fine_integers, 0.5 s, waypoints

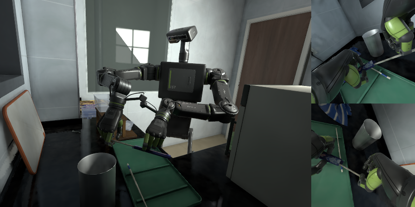R 576 -221 916, -22 0 -97, 97 -12 -22, 7, tips 17 31 106, 18 63 108, 7 43 72, -10 40 63, -22 39 56. L 578 -100 898, 30 -24 -92, -95 -7 -30, 9, tips 17 -30 107, 18 -62 108, 6 -45 63, -10 -43 56, -22 -42 51. Base. Camera 1099 21 1214, -96 -17 -23, -19 98 7
57620,-22091,91589,-22266,-19802,2496,704,1710,3093,10631,1774,6284,10788,663,4309,7212,-977,4028,6314,-2161,3940,5561,57781,-10025,89844,-21803,21188,-6104,866,1741,-3024,10666,1774,-6246,10795,632,-4532,6261,-1049,-4294,5626,-2220,-4158,5092,0,0,0

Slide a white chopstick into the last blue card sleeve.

58006,-22875,93523,-22269,-19803,2498,746,1712,3105,10625,1762,6263,10783,662,4349,7397,-973,4043,6645,-2116,3932,5844,57781,-10029,89855,-21807,21191,-6103,0,1697,-3616,10367,1866,-5617,10496,630,-4534,6251,-1068,-4311,5613,-2181,-4160,5079,1,-3,3
